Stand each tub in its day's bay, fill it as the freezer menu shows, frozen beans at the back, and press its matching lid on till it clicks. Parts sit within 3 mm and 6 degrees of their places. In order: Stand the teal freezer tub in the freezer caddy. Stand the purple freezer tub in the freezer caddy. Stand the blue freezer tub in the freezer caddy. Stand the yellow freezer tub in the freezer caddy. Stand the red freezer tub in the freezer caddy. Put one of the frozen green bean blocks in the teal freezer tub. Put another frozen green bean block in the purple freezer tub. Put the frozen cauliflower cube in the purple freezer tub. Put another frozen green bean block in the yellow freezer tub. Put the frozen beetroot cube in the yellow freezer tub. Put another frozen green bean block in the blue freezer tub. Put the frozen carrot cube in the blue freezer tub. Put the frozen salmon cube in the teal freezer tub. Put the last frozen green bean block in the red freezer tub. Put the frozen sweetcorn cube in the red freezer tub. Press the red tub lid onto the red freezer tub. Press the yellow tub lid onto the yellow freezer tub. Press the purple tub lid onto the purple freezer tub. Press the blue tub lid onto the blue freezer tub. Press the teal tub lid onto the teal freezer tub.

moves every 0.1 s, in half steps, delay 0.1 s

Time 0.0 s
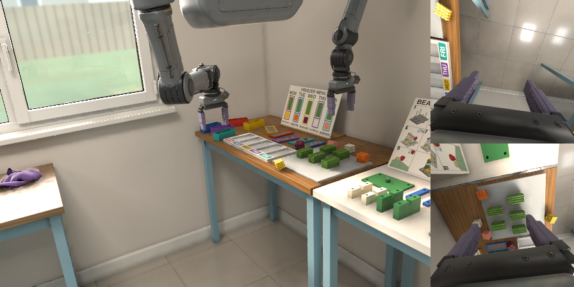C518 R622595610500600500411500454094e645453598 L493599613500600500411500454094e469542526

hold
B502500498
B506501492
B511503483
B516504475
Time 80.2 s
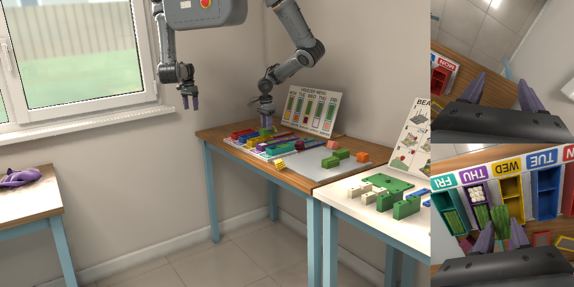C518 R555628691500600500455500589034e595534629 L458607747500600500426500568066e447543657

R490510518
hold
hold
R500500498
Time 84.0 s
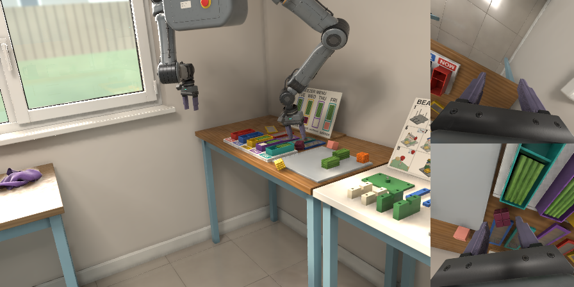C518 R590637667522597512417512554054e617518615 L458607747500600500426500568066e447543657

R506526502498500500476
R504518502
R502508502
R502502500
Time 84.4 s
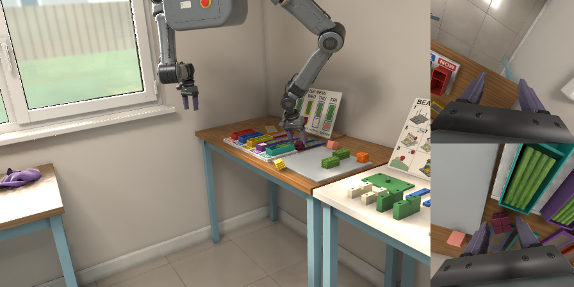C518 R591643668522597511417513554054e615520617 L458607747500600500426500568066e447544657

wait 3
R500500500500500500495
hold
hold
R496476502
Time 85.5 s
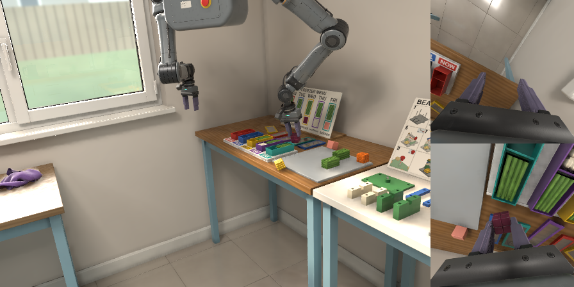C518 R582629671518598510421509561036e616519616 L458607747500600500426500568066e447543657

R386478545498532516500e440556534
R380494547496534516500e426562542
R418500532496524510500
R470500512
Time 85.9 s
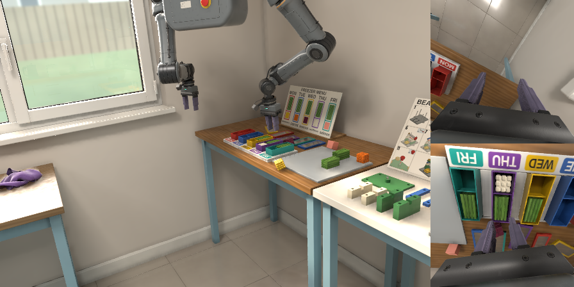C518 R560626680509599505435502576029e605528622 L458607747500600500426500568066e447543657

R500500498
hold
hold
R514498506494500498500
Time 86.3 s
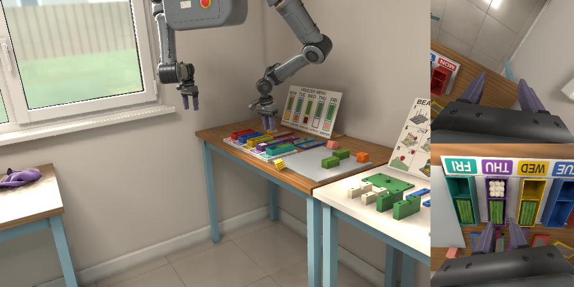C518 R559626680509599504436503577029e602530623 L458607747500600500426500568066e447543657

R532496514488500496500
R556498528480498492500
R574504532472496490525
R574520528472498492500
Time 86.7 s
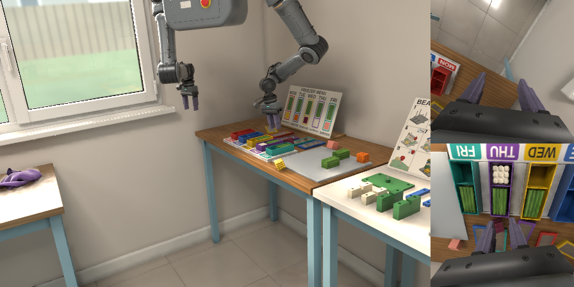C518 R568626684514599493436515575029e600531629 L458607747500600500426500568066e447543657

R560538518478498492500
R538542504486498494500
R518536498
R508522498
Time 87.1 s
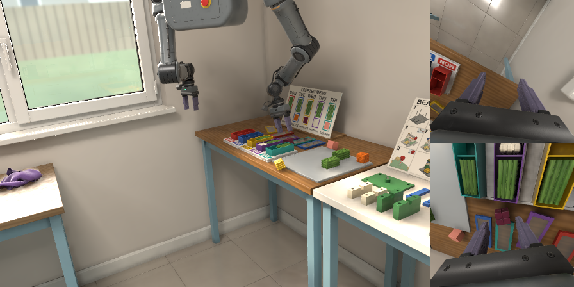C518 R579634687518596479436528571054e594531642 L458606747500600500426500568066e447543657

R502508500500500500500
R500500502
hold
R500502500
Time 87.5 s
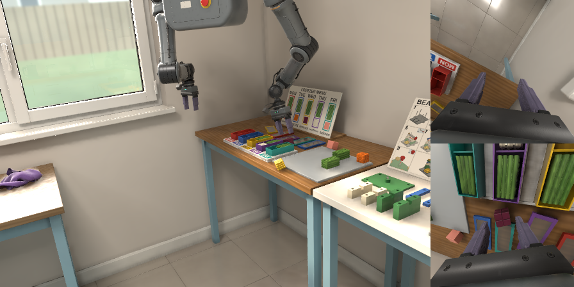C518 R580636687518596479436528571054e594531643 L458607747500600500426500568066e447543657

R502514498
R504526498
R506530496
R506528496500498500476
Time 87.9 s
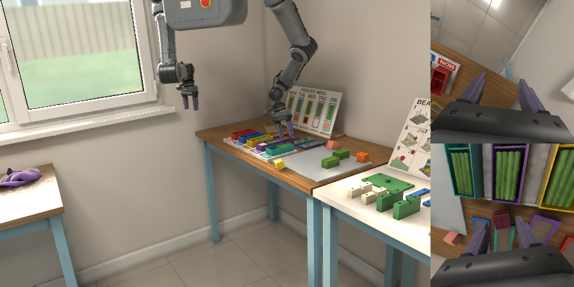C518 R580640687518596479436528571054e593531643 L458607747500600500426500568066e447543657

R504518496e496498508
R502508498e500498508
hold
hold
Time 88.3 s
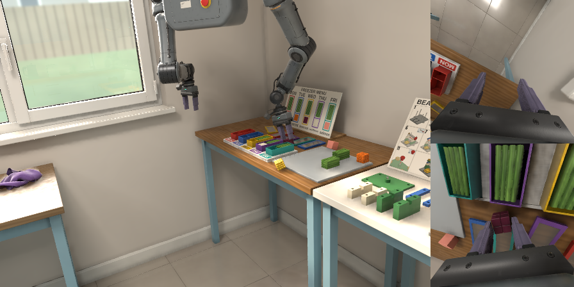C518 R581643686519596479435528571035e592531644 L458607747500600500426500568066e447543657

hold
R500500500
R500500500500500500495
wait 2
R500482500
R496460500500502500500
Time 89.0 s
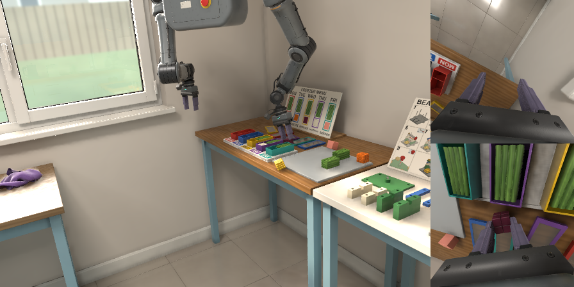C518 R581642686519596479435528571034e593531644 L458607747500600500426500568066e447543657

R480438502504504502500
R456426502508508504500
R428442504512512506500
R404468505514516510500
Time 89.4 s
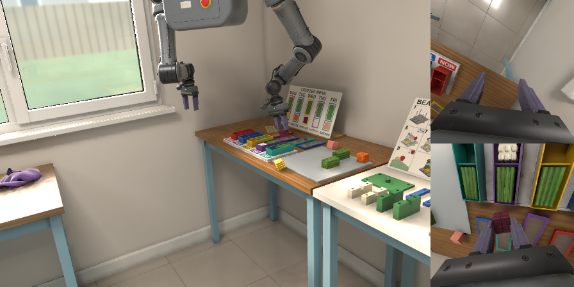C518 R574629687516597483438523575034e596531639 L458607747500600500426500568066e447543657

R390488505516518512500e476518482
R392498505516518512500e474520480
R398504505516516512500e462528464
R408508504514514510500e454532452
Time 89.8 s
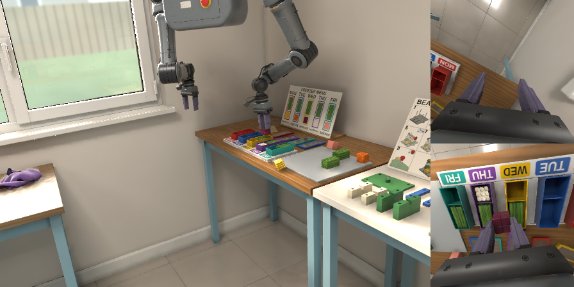C518 R548627688504600494448507585034e588537632 L458607747500600500426500568066e447543657

R434512502510512508500e468520466
R460514502508508506500e488508486
R484510504e498502494
R496504500e500500498
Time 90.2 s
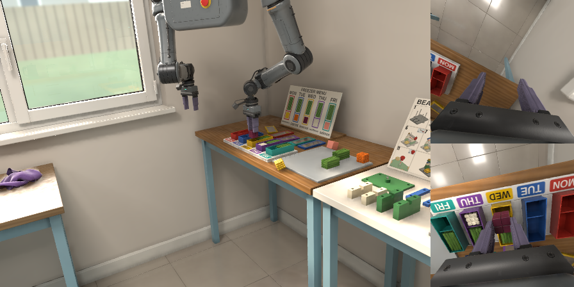C518 R538629689500600500454500589034e584540628 L458607747500600500426500568066e447543657

hold
hold
R500514500
R500530500
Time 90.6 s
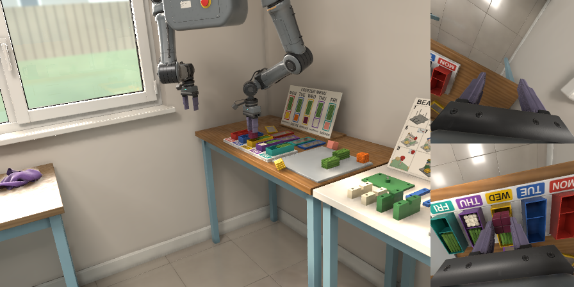C518 R538630689500600500454500589034e584540628 L458607747500600500426500568066e447543657

R500540500
R500540500
R500530498
R498518500500500500513
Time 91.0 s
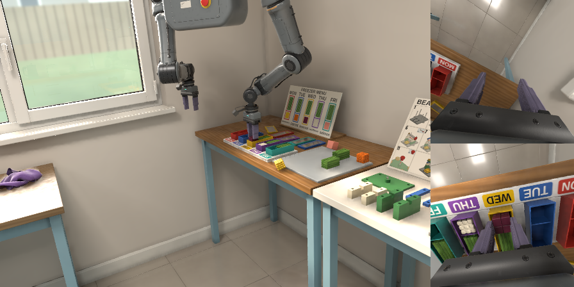C518 R538638689500600500454500589034e583540630 L458607747500600500426500568066e447543657

R500508500
R500502500
hold
hold
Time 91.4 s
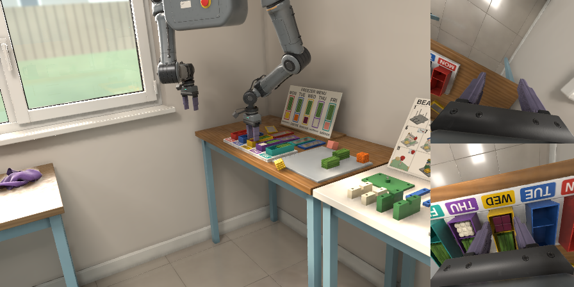C518 R538640688500600500454500589047e582540630 L458607747500600500426500568066e447543657

hold
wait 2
R510482494
R524466484
R552466460e550486456
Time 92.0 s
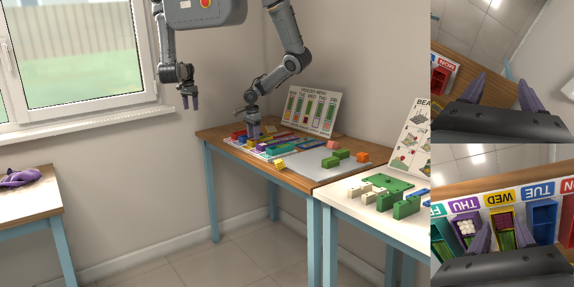C518 R539637688500600500454500589047e583540629 L458606747500600500426500568066e447543657

R578474440500500500507e568476440
R594484430e572468430
R596494429e568460430
R596500429e564454434
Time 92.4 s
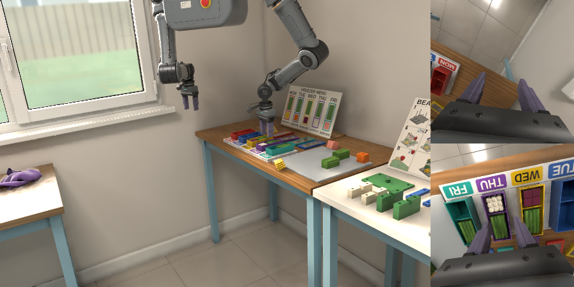C518 R557632674500600500454500589051e597535616 L458607747500600500426500568066e447543657

R596500429e558452436
R594500428e552450438
R594500431e546446442
R596500431e540444446
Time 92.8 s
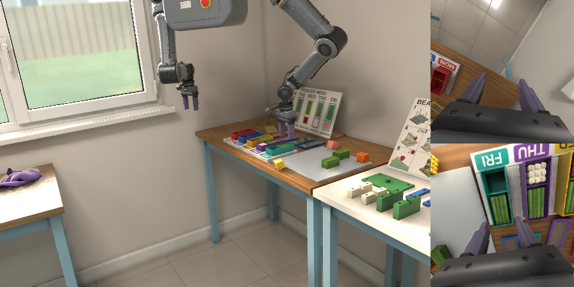C518 R578632659500600500454500589054e610524602 L458607747500600500426500568066e447544657

R596500431e536444450
R596502429e530446454
R594502428e526448460
R594500430
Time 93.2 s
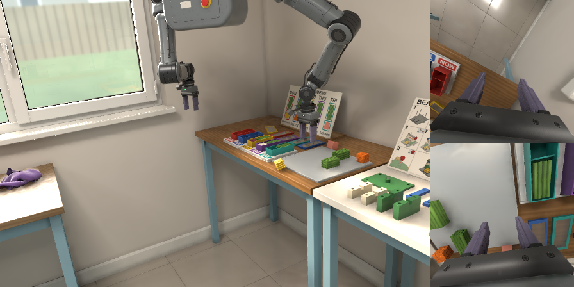C518 R600632643500600500453500589054e618512591 L458607747500600500426500568066e447543657

R592500430
R586504434500502500500
R578506442
R560512458
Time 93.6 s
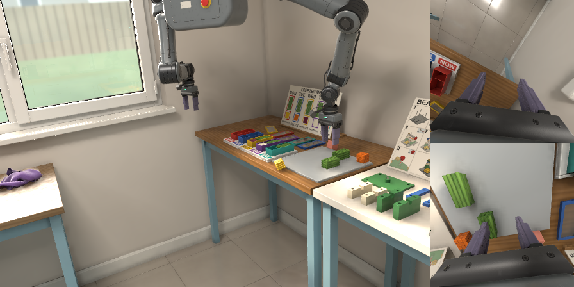C518 R620633628500600500454500589054e622502584 L458607747500600500426500568066e447543657

R540516470
R518512486
hold
hold
